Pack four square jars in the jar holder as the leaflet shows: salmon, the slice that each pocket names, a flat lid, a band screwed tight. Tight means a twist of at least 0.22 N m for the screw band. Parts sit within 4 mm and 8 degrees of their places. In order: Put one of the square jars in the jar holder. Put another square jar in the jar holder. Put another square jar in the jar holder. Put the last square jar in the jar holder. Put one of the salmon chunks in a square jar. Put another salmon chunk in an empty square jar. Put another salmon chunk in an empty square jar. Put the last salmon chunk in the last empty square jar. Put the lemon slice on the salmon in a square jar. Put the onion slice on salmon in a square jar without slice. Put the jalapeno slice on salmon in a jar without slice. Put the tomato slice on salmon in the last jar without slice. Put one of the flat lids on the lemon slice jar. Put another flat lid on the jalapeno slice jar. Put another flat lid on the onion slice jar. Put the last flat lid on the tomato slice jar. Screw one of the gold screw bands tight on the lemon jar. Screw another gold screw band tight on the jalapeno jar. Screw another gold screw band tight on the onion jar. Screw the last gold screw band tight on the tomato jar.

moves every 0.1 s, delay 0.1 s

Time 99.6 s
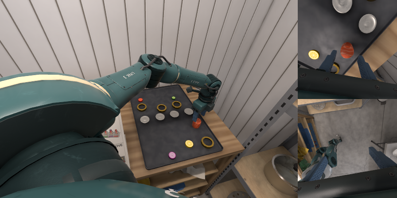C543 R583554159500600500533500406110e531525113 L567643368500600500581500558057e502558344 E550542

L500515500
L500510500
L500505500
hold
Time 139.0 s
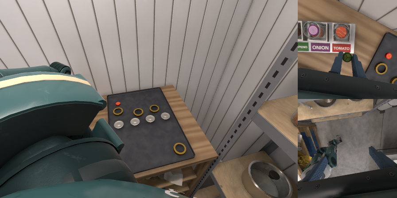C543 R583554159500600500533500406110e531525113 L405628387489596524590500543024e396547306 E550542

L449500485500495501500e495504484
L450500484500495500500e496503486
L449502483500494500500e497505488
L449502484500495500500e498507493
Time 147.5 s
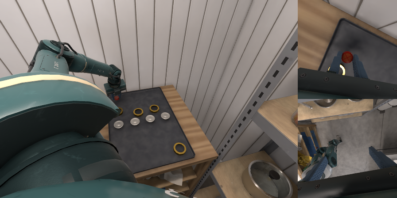C543 R583554159500600500533500406110e531525113 L453644413489597524590500543029e433548346 E550542

L471464493
L461472491
L455482489
L452488488
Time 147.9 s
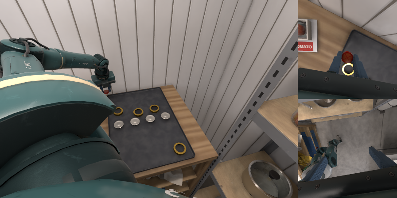C543 R583554159500600500533500406110e531525113 L439630410489596524590500543029e419544337 E550542

L450494488e478499477
L449499488e482502477
L449501488e484502480
L451502488e487500483
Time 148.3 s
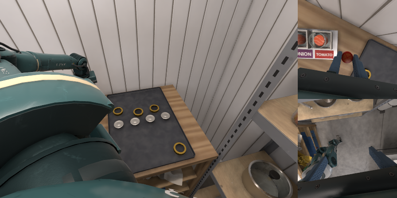C543 R583553159500600500533500406110e531525113 L419627406489597524590500543029e408543327 E550542

L452505488e490502486
L455507489
L468508492
L482509496
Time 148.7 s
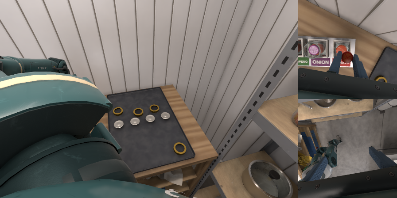C543 R583553159500600500533500406110e531525113 L396630401489596524590500543029e403544320 E550542

L493506499
hold
hold
L501506499
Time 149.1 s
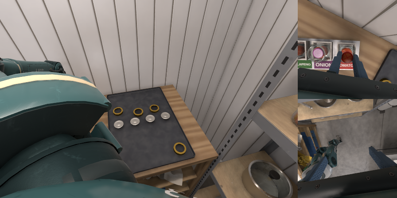C543 R583553159500600500533500406110e531525113 L393632400489596524590500543029e403545320 E550542

L502512499499500500500
L502513500
L501510500
L500505500
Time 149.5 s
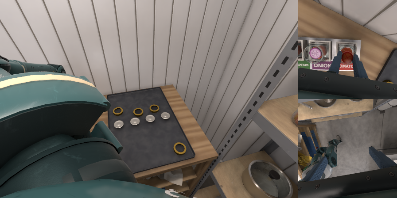C543 R583553159500600500533500406110e531525113 L393637400489597523590500543029e405545322 E550542

L500502500500500500521
hold
L500500500
hold
